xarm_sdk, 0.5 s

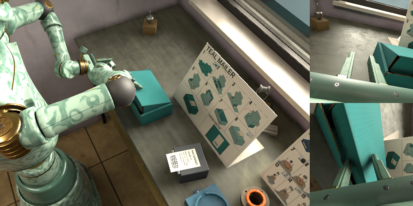R 495 -1 111, 62 1 -78, 78 0 62, 45. L 459 192 115, 96 1 -27, 1 -100 -2, 30. Base. Camera 215 -784 1116, 26 55 -80, 90 -43 0
right.set_servo_cartesian([495.3, -1.3, 111.2, 141.5, -0.3, 90.6])
right.set_gripper_position(344)
left.set_servo_cartesian([459.0, 191.6, 115.0, -175.3, -74.5, -4.1])
left.set_gripper_position(229)
base.move(0.0, 0.0, 0.0)

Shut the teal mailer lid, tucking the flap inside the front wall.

right.set_servo_cartesian([476.6, -0.9, 103.3, 159.8, -0.5, 90.5])
right.set_gripper_position(605)
left.set_servo_cartesian([459.0, 191.1, 114.8, -175.6, -74.5, -3.8])
base.move(0.1, 0.0, 0.0)
